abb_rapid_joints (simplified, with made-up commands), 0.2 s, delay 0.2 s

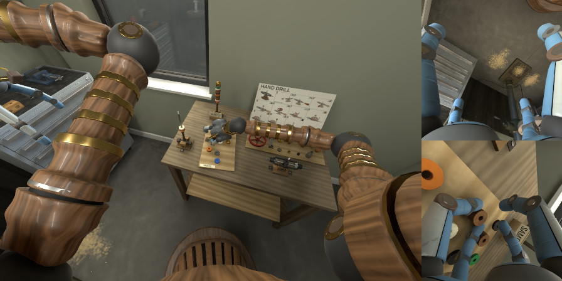R joints 51 68 -107 112 37 -51 89, 730 -82 47, 55 35 -76, 83 -30 46, 47, tips 0 -36 179, 32 0 179, 0 31 179, -34 0 179. L joints -21 103 70 116 -107 -101 -44, 490 531 427, 5 1 -100, -56 -83 -4, 195, tips 0 110 179, 110 0 179, 0 -110 179, -110 0 179. Torso joints 303. Camera 112 -9 761, 61 -6 -79, -10 -99 0
T_ROB_R: MoveAbsJ [51.4,68.5,-106.5,112.4,36.6,-51.2,88.6], v10, fine, tool0;
T_ROB_R: g_MoveTo 47.0;
T_ROB_R: Set_thumb [0.0,-35.6,179.1];
T_ROB_R: Set_index [32.0,0.0,178.7];
T_ROB_R: Set_middle [0.1,31.0,179.0];
T_ROB_R: Set_ring [-34.3,0.4,179.1];
T_ROB_L: MoveAbsJ [-20.5,103.3,70.3,116.0,-107.4,-101.1,-43.5], v10, fine, tool0;
T_ROB_L: g_MoveTo 195.4;
T_ROB_L: Set_thumb [0.0,109.8,178.8];
T_ROB_L: Set_index [109.9,0.0,178.8];
T_ROB_L: Set_middle [0.0,-109.9,178.8];
T_ROB_L: Set_ring [-109.9,0.0,178.8];
Set_torso [302.8];

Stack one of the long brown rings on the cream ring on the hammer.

T_ROB_R: MoveAbsJ [51.4,69.2,-105.6,113.3,37.5,-52.1,88.5], v60, fine, tool0;
T_ROB_R: g_MoveTo 21.2;
T_ROB_R: Set_thumb [0.0,-27.8,176.0];
T_ROB_R: Set_index [24.2,0.0,174.7];
T_ROB_R: Set_middle [0.1,22.3,175.0];
T_ROB_R: Set_ring [-23.3,0.2,175.0];
